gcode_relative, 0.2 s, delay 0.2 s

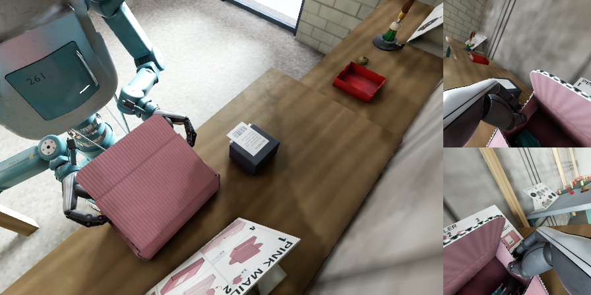R 533 -146 897, 86 37 -36, 40 -92 0, 0, tips 15 39 124, 21 55 126, 4 52 126. L 537 123 897, 84 -40 -36, -43 -90 -1, 0, tips 17 -39 124, 21 -55 126, 4 -53 125. Base. Camera 880 -97 1516, -36 39 -85, 75 67 -1

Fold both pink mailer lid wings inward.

T1 G91 G1 X-1.1 Y-1.0 Z0.4
T1 M100 (thumb) -0.2 -11.1 3.0
T1 M100 (index) 0.1 8.2 2.8
T1 M100 (middle) -0.8 5.1 2.0
T2 G91 G1 X-0.5 Y0.3 Z0.9 A0.0 B0.0 C0.0 S0.0
T2 M100 (thumb) -0.1 10.4 2.2
T2 M100 (index) 0.9 -10.1 3.0
T2 M100 (middle) 0.0 -3.0 1.0
